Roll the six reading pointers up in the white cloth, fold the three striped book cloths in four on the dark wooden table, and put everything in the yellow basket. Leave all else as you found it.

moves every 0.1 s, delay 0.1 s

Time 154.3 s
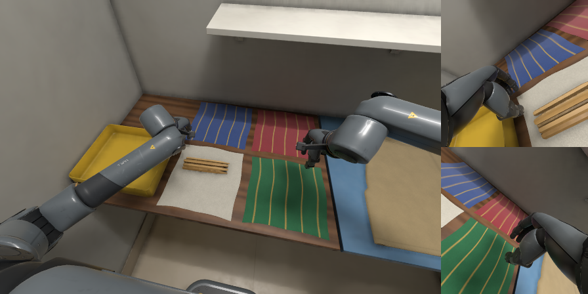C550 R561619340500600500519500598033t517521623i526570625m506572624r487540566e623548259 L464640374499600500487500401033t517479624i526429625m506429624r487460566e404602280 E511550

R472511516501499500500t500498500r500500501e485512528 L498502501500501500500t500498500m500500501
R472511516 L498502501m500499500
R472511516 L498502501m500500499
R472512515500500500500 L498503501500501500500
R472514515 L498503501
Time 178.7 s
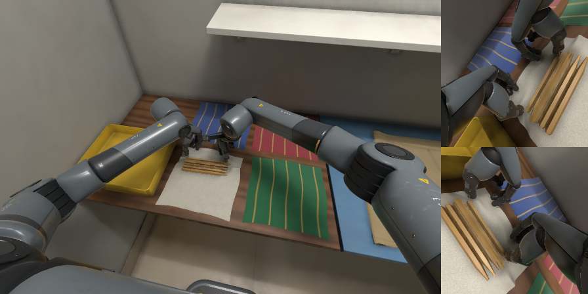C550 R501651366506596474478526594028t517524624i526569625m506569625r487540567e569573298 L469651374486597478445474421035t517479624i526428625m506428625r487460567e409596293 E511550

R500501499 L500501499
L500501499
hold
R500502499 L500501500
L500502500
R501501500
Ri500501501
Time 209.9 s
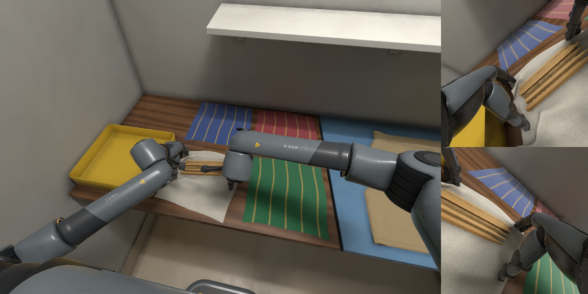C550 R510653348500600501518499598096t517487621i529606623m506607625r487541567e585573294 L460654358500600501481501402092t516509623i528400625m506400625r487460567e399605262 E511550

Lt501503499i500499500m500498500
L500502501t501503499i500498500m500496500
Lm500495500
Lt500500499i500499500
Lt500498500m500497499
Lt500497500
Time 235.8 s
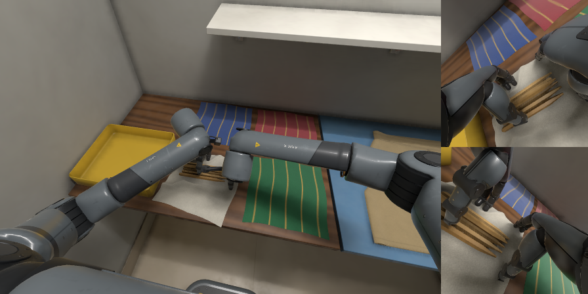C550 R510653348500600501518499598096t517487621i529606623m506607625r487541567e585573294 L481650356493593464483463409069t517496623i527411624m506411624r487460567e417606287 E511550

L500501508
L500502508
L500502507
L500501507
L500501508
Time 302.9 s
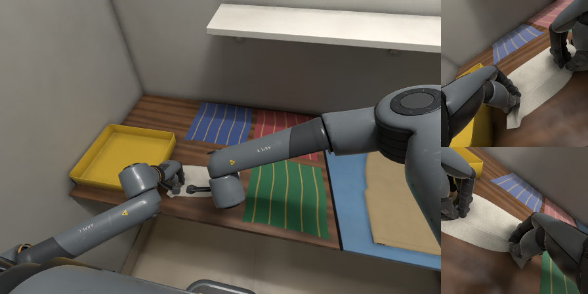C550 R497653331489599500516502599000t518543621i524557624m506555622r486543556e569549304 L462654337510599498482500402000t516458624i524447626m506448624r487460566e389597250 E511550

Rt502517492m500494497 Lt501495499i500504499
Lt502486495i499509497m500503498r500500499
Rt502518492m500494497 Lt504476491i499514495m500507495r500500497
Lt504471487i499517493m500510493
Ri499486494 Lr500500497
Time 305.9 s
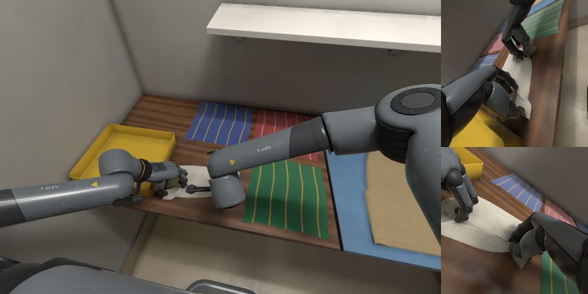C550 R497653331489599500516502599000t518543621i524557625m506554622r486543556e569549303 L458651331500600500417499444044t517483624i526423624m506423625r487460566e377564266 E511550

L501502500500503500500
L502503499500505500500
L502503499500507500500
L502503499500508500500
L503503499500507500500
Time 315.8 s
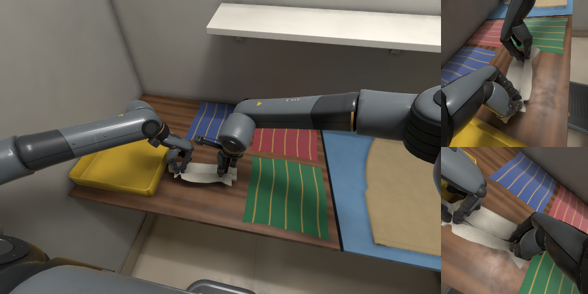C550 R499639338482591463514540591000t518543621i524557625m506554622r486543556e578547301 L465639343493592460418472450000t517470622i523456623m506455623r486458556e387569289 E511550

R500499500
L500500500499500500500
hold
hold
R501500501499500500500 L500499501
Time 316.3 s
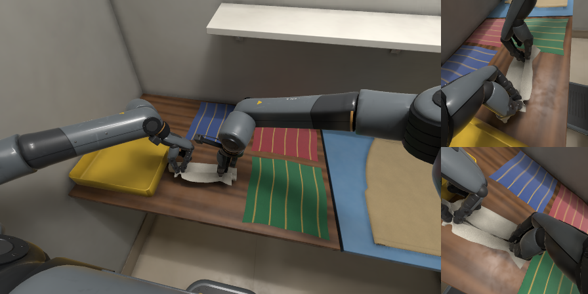C550 R499639339482591462514541590000t518543621i524557625m506554622r486543556e578547301 L465639344493591459419471450000t517470622i523456623m506455623r486458556e388569290 E511550

R501499501 L500498501500500501500
R500498501498500501500 L500497501499499501500
R500497501497500501500 L501497502498499501500
R501497502497500501500 L501496503497499501500
R501496502497500500500 L501495503497500501500
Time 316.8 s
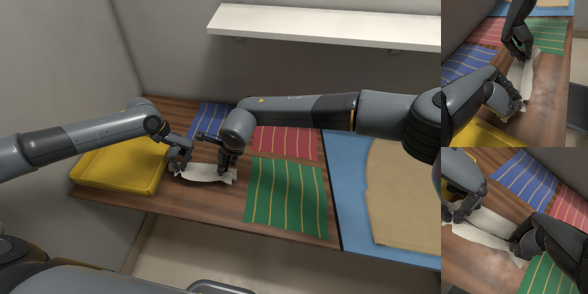C550 R499638339482589459514544589000t518543621i524557625m506554622r486543556e578547301 L466638344492590457419469449000t517470622i523456623m506455623r486458556e388569290 E511550

R501496502497500500500 L501495502497500501500
R500496502497500501500 L501495502497499502500
R501496502497500501500 L501495502497499502500
R501496502497500501500 L501496502497499501500
R501497502497500501500 L501496503497499501500
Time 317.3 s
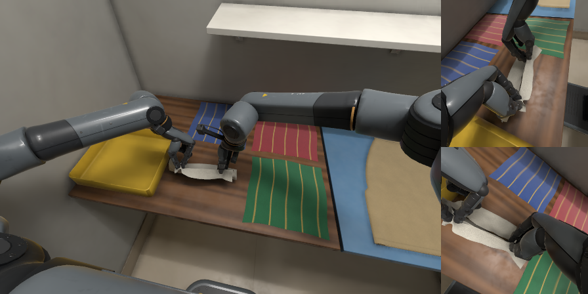C550 R499636340481587454513549586000t518543621i524557625m506554622r486543556e579548301 L466635345491587452421464450000t517470622i523456623m506455623r486458556e390569293 E511550

R500497502497501501500 L501495503497499501500
R500497502497500500500 L501496502498500502500
R501497502497500500500 L501496502498500502500
R501498501 L500497502498499501500
R501498501499500501500 L500498501
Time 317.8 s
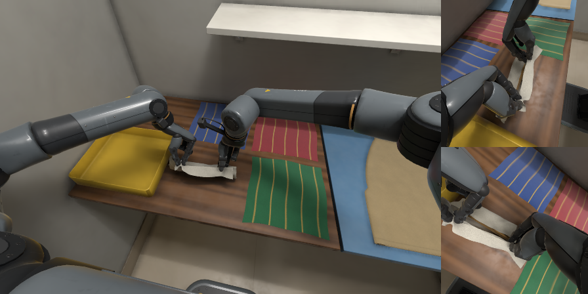C550 R499635341480584449513554583000t518543621i524557625m506554622r486543556e578549301 L466633347489585448422460451000t517470622i523456623m506455623r486458556e392569296 E511550

hold
hold
hold
hold
hold
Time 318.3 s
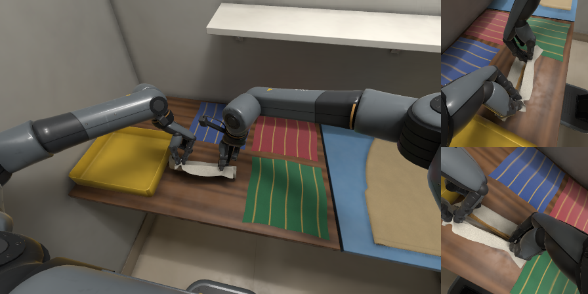C550 R500634341479583448513555583000t518543621i524557625m506554622r486543556e579550301 L466632347490584447423460451000t517470622i523456623m506455623r486458556e393569296 E511550

R500500500 L500500501
R500500501 L500500501499500500500
R500500502499500500500 L501500502
R501500503 L501500504499499501500
R501500504499500500500 L501500505499499501500
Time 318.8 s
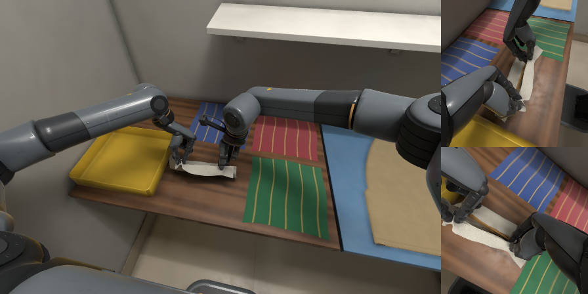C550 R500634342479583448513555582000t518543621i524557625m506554622r486543556e578550301 L467632348490584446423459451000t517470622i523456623m506455623r486458556e393569297 E511550

R501500505 L501500506499499501500
R501500506499500500500 L501500507498499501500
R501500506498500500500 L502501507498499501500
R501500507498500500500 L502501508498499501500
R501501507 L502501509498499502500
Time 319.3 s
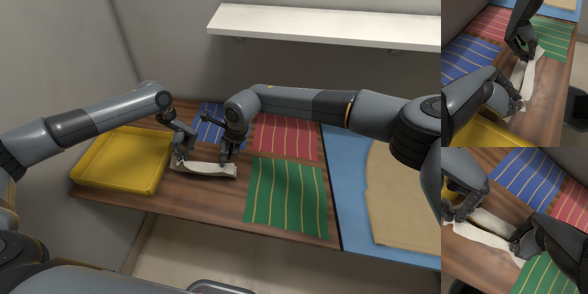C550 R500634346479581445513558581000t518543621i524557625m506554622r486543556e576552301 L467633352489581443425456451000t517470622i523456623m506455623r486458556e397571300 E511550

R502501507499500500500 L502501509498499502500
R502501507498500500500 L502501509498498502500
R501502507498500501500 L502503509498498501500
R501503507 L502503509498499501500
R502503507499500500500 L502504508498499502500
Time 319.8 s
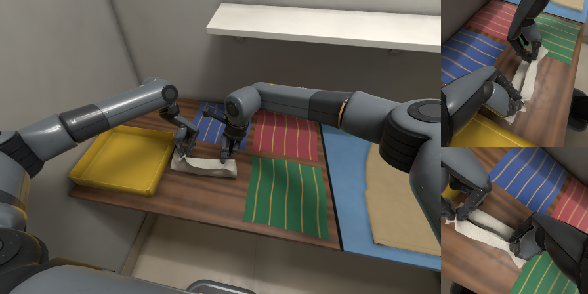C550 R501635349479580443512560579000t518543621i524557625m506554622r486543556e574554302 L468634356489579439428452451000t517470622i523456623m506455623r486458556e401572304 E511550

R502504507498500500500 L502505508498499502500
R502505507 L502505509498499501500
R502506507498500500500 L501506509499499501500
R501506506 L502506508499499502500
R501505506499500501500 L502506508499499502500
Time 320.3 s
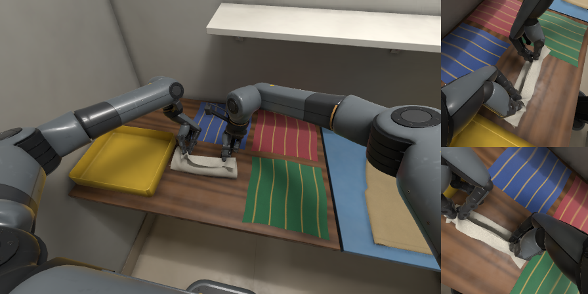C550 R502638353479577440512563577000t518543621i524557625m506554622r486543556e571557302 L469637361488576436430448451000t517470622i523455623m506456623r486458556e407574307 E511550

R501505506499500501500 L502507507499499501500
R501506505499500500500 L501508507499499501500
R501506505499500500500 L501508507499499501500
R501506505499500500500 L501508507499499501500
R502507505 L501509506499499501500
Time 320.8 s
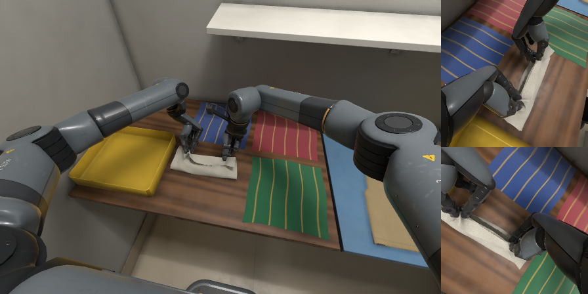C550 R502641356478576439512564576000t518543621i524557625m506554622r486543556e567560302 L470640365488574434432445451000t517470622i523455623m506456623r486458556e412575310 E511550

R501507505499500500500 L502509506499499501500
R501507504 L502510505
R501507504 L501510504500499501500
R501507503 L500509503
R501507503 L501509503
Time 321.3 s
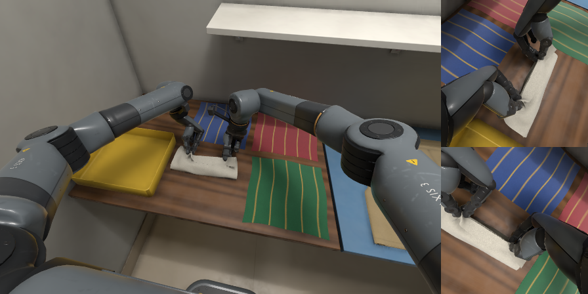C550 R503645358478575438512565575000t518543621i524557625m506554622r486543556e563564302 L470646367487573433434443451000t517470622i523455623m506456623r486458556e417577312 E511550

R500506502 L501508502
R500505502 L501507502
R501504502 L501506501
R501504501 L500505501
R500503501 L500504501
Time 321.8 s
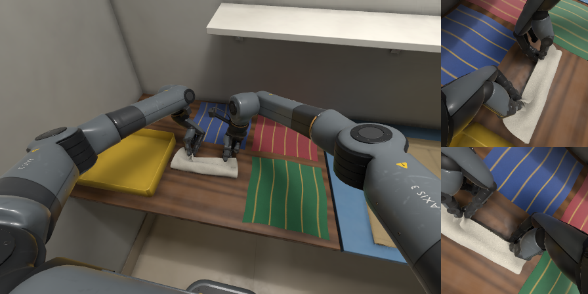C550 R503648359478575438512565575000t518543621i524557625m506554622r486543556e560566302 L471650368487573433434443451000t517470622i523455623m506456623r486458556e420579313 E511550

R500502500 L500503500
hold
hold
hold
R500501499 L500501499
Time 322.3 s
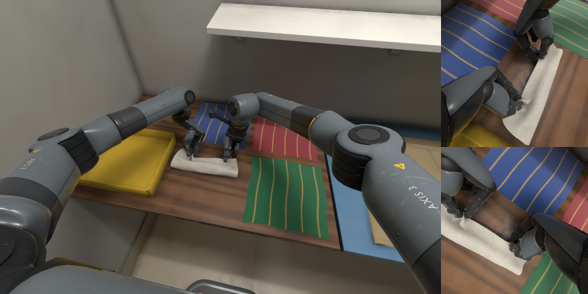C550 R503648360478575438512565575000t518543621i524557625m506554622r486543556e560566302 L471651369487573433434443451000t517470622i523455623m506456623r486458556e421579313 E511550

R500503499 L499502498
R500504498499500501500 L499503498
R500504497 L499503498
R500503497 L500503497
R500502498 L500502497
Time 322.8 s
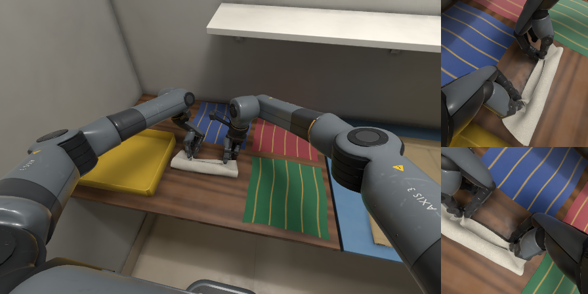C550 R503650359477574437511566574000t518543621i524557625m506554622r486543556e560567302 L470652368487573433434443451000t517470622i523455623m506456623r486458556e421580312 E511550

Rt501510496i499491496m500498498r500499502 Lt501484495i500502498m500501497r500500502
R500499501t500495501i500502499m500506501r500499505 L499499500t500495499i501489502m500488501r500502506
R500498502t499485503i501509500m500512502r500498509 L500498501t499503501i502480501m500478502r500501507
R500497501t499482503i501510500m500512502r500499508 L500497501t499507502i502481501m500479502r500500507
R500498501 L500498501i501485500m500480502r500501505
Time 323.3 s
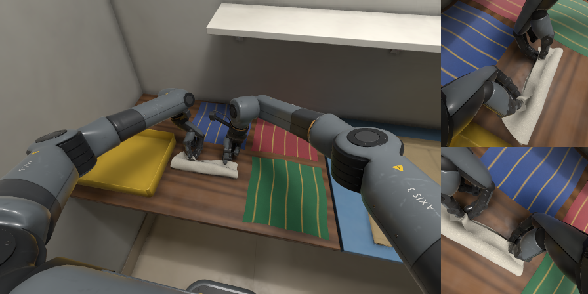C550 R503650359478575437511566574009t517536623i525561624m506562624r487541563e560568302 L470652368487573433434443451008t517468622i524442624m506446622r487459562e420580312 E511550

R501498502t500494500m500505501r500500502 L501500501i501494500m500482502
Ri500501500 L501501501t500501500m500484503
R501499502 L501501501m500485503
R501498502m500499500 L501501501m500485504
R500498502 L501500502i500501500
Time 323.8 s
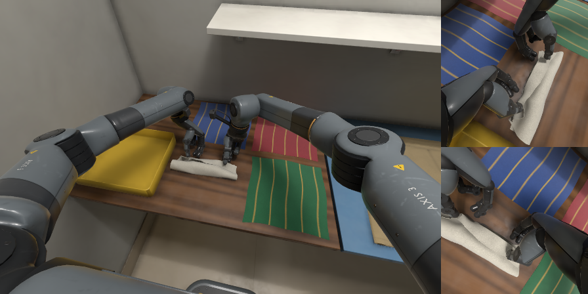C550 R503649359478575437511566574025t517526623i525567625m506568625r487541566e560567302 L470650368487574433434444450024t516474624i525432624m506434623r487460566e420579313 E511550

R500497502 L501499502
R500496503 L501497502m500490503
R501493504 L501494503m500493502
R501491503 L502490503m500496502
R501490501501500500500 L501488502502500500500m500503500
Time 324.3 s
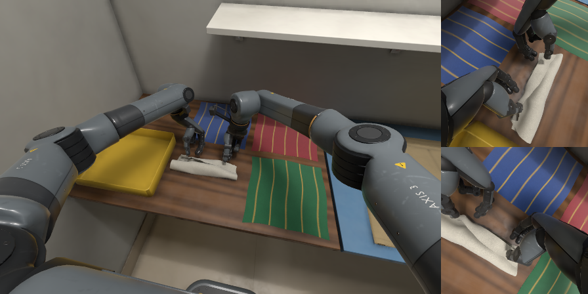C550 R503646360478575437511566574024t517526623i525567625m506567625r487541566e560566302 L470648369487573433434443451029t516474624i525433624m506423626r487460566e420579313 E511550

R500489500502500500500 L500489500504499500500m500509498e489492499
R499490500504500499500 L499491499505498500500m500509498
R500491500505500499500 L500491499506497500500
R500492499505500499500 L500492498506497501500m500503499
R500492499505500499500 L500492499506498501500
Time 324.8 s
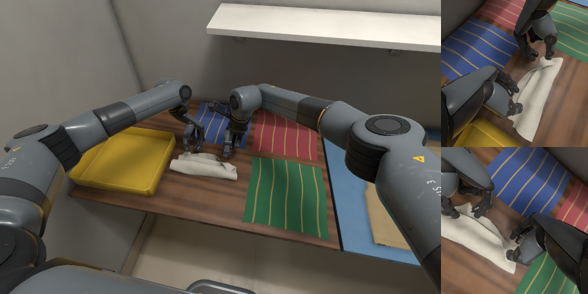C550 R503641361478579442512561578024t517526623i525567625m506567625r487541566e564562303 L471643369489579439436448444025t516474624i525433624m506432625r487460566e414575311 E511550

R500493499505500499500 L500493499506498500500m500501500
R500494498505500499500 L500495498506498500500
R500495499505500499500 L499496499506498500500
R499497499505500499500 L500497499505498500500
R500498499 L500499499503498500500
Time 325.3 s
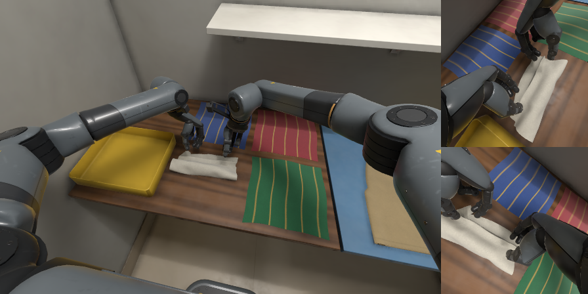C550 R503638361480584450513553584024t517526623i525567625m506567625r487541566e569557303 L470640369490585448439454436024t516474624i525433624m506433625r487460566e408574308 E511550

R500499499502500500500 L500500499502499500500
hold
R500500500
L500500499
hold
Rt500497500i500503500m500503500 Lt500503500i500497500m500497500
R500500499t500491500i501509500m500509500 L500500499501499500500t500509500i501491500m500491500
R499500497501500500500t500486500i501514500m500514500 L500500498501498500500t500514500i501486500m500486500
